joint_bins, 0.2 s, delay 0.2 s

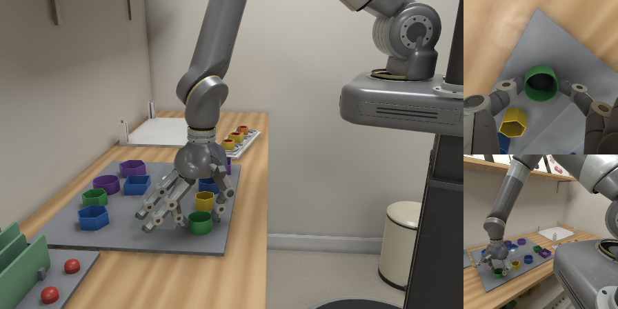R joints -25 48 24 113 -53 28 24, 404 360 45, 3 4 -100, 60 80 6, 50, tips 0 -38 176, 30 125 157, 0 36 178, -30 124 157. Torso joints 841. Camera -11 1010 472, 43 -83 -35, -89 -46 -1

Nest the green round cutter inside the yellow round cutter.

135 119 135 132 133 136 119 58 128 129 128 128 126 130 128 127 128 128 124 130 128
